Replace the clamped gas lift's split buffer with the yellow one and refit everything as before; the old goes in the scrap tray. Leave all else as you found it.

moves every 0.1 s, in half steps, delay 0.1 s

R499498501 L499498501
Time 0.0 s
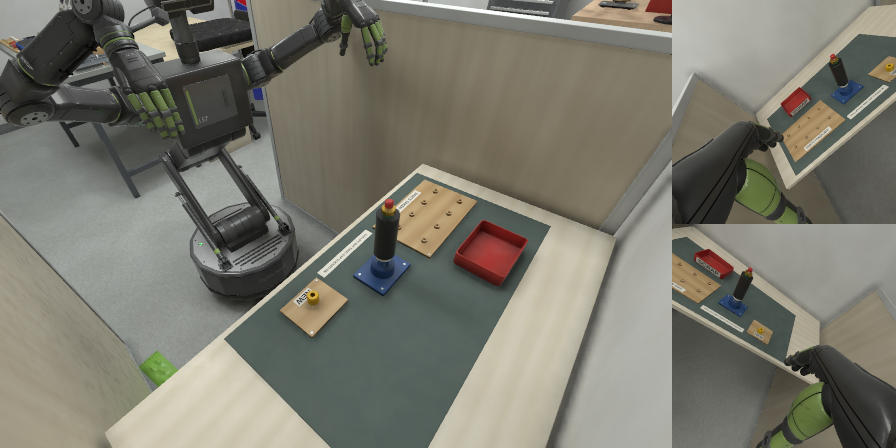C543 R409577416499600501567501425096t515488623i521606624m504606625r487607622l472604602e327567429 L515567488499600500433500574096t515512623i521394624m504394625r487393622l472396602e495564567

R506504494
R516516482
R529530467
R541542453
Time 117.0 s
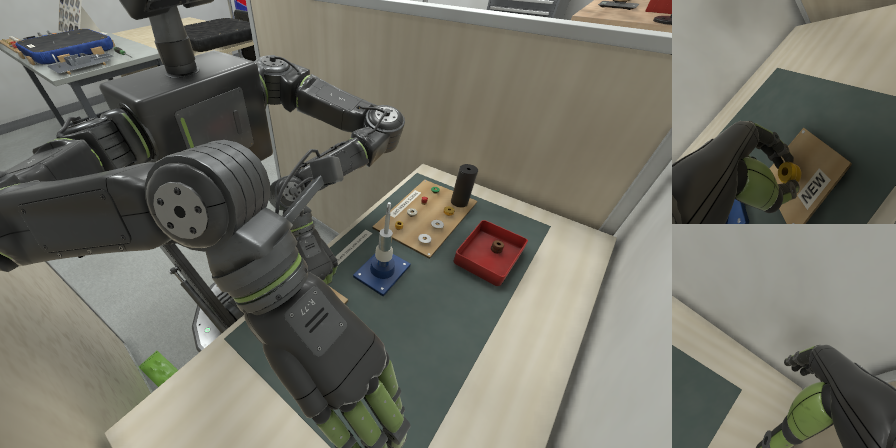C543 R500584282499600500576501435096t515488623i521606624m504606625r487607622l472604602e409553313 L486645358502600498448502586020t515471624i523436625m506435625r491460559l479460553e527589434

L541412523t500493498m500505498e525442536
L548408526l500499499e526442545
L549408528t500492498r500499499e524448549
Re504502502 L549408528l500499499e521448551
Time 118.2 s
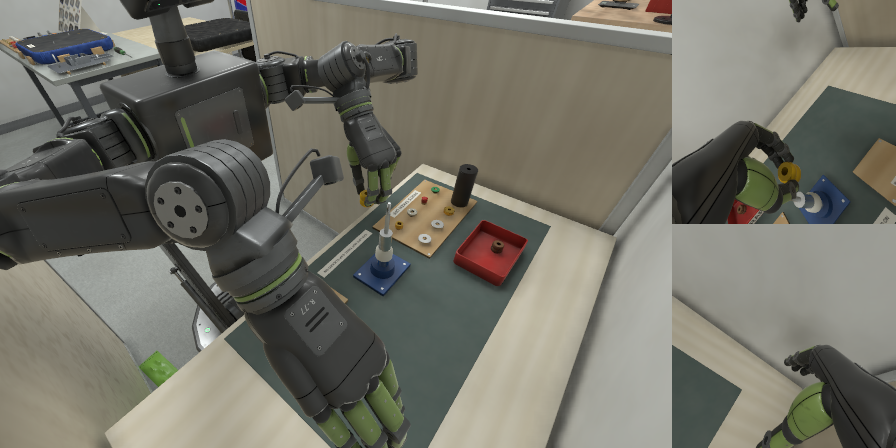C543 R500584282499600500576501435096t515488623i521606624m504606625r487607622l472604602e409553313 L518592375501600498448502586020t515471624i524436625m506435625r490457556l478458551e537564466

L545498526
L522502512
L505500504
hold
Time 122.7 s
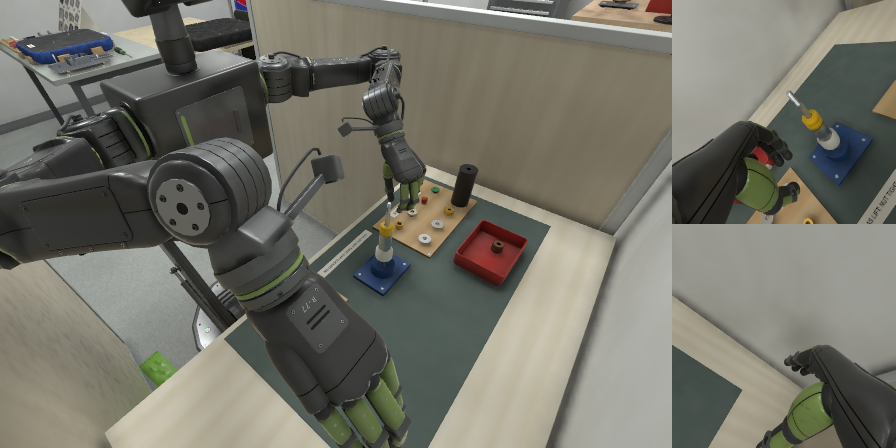C543 R500584283499600500576501435096t515488623i521606624m504606625r487607622l472604602e409553313 L536625404501600498451502587028t515474624i524430625m506431625r490460566l479461559e530579504

L525574560500502500500
L519574547500502500500m500499500
L511562528
L503544512
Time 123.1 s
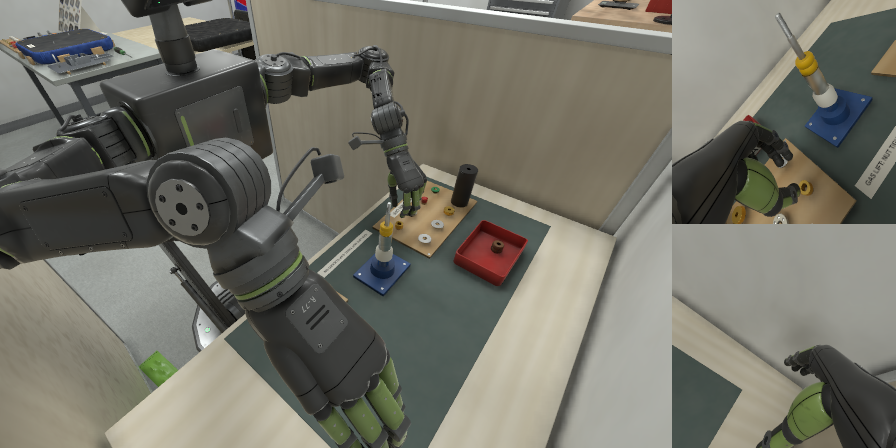C543 R500584283499600500576501435096t515488623i521606624m504606625r487607622l472604602e409553313 L541641416501600498453502588029t515475624i524431625m506431625r490460566l479461559e525582513

L499522503
L498506501
hold
hold
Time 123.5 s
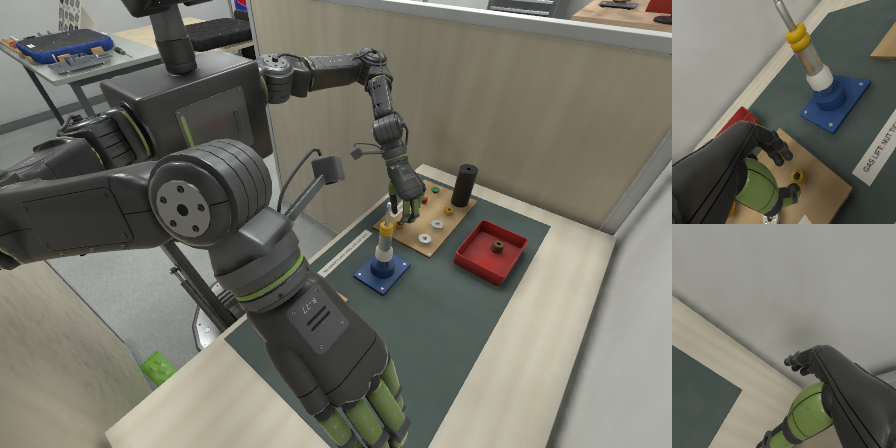C543 R500584283499600500576501435096t515488623i521606624m504606625r487607622l472604602e409553313 L541646416501600498453502588030t515475624i524431625m506430625r490460566l479461559e525582513

hold
hold
L499496498
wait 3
L497516499
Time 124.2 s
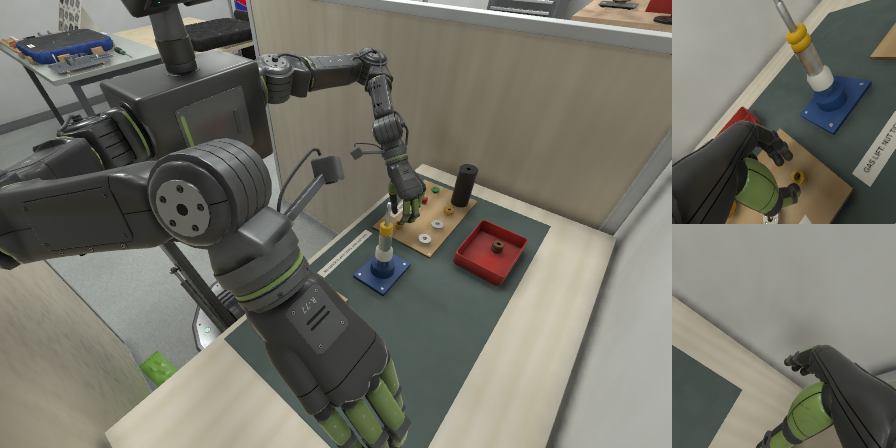C543 R500584282499600500576501435096t515488623i521606624m504606625r487607622l472604602e409553313 L541645416501600498453502588030t515475624i524431625m506430625r490460566l479461559e525582513

L499532498
L499532498
L497520499t500495500i500506500m500506500
L498510501t500498500i500502500m500501500
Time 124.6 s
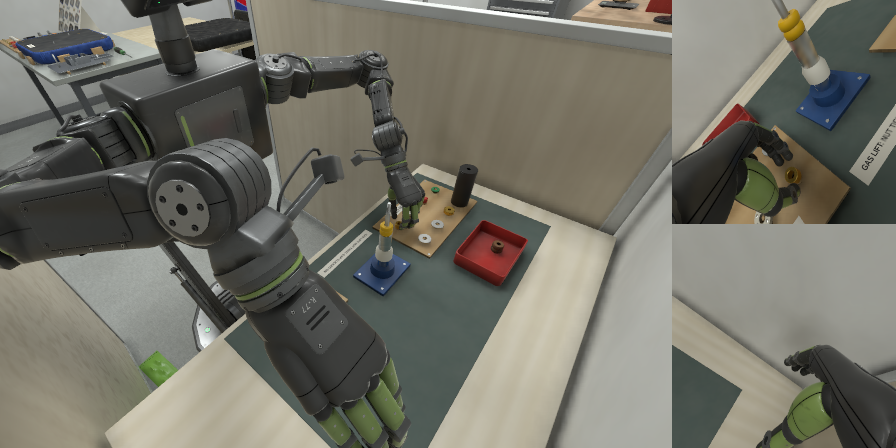C543 R500584282499600500576501435096t515488623i521606624m504606625r487607622l472604602e409553313 L541651416501600498453502588030t515475624i524431625m506430625r490460566l479461559e525584512

Lt500494499i500503499m500503499r500500498l500500499
Lt500496500i500506500m500505500r500500499l500501500
L497498499i500505500m500505500
Lr500500501l500500501
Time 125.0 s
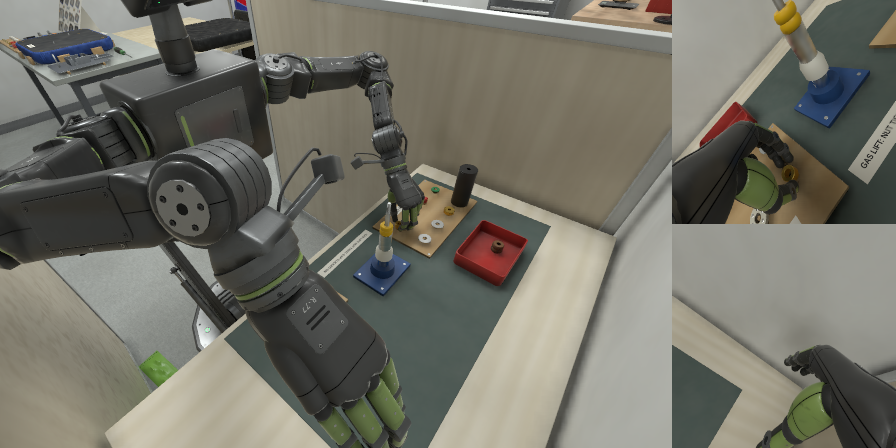C543 R500584283499600500576501435096t515488623i521606624m504606625r487607622l472604602e409553313 L541652416501600498453502588020t515470624i524435625m506434625r490460565l479461559e525585512

Lt500501500m499500500
L498496501t500496499i500502499m500502499r499500500l500499500
L498486501t501492498i499504499m500504499r500500497l501500497
L498470501t501491497m500505498l501500497
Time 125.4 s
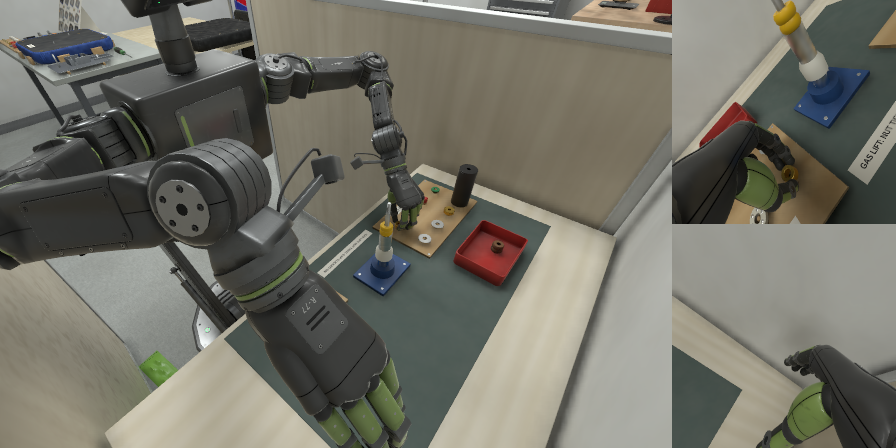C543 R500584282499600500576501435096t515488623i521606624m504606625r487607622l472604602e409553313 L541652416501600498453502588016t515469624i524439625m506437625r490460566l479461560e525584512

L499452498t501491498i499505499r500500497
L497436495t500492498m500505498r500500497l501500497
L490422480r500500497
L484414468500498500500e518480472
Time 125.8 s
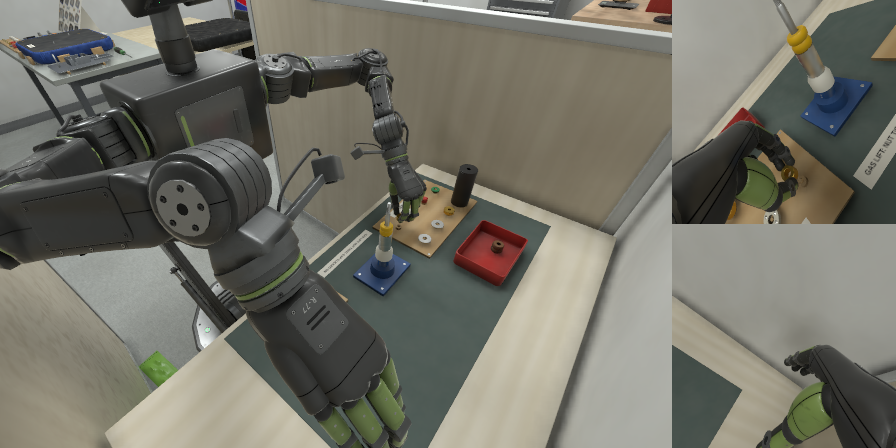C543 R500584283499600500576501435096t515488623i521606624m504606625r487607622l472604602e409553313 L541641415501600498453502588014t515468624i524440625m506438625r490460562l479461556e526582512

L481410460r500500497l500500498e523480462
L481408460500498500500e523478459
L480408458500496500500
L480408458r500499498l500499498
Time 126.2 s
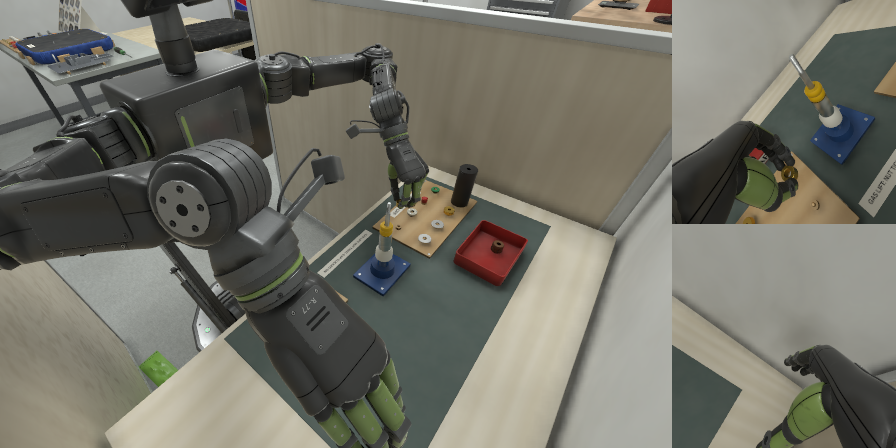C543 R500584282499600500576501435096t515488623i521606624m504606625r487607622l472604602e409554313 L538625407501600498452502588014t515468624i524440625m507438625r490460559l479461554e529578506

L480408458500498500500
L480408458500498500500
L477412453500496500500r499499499l500499499
L475420447
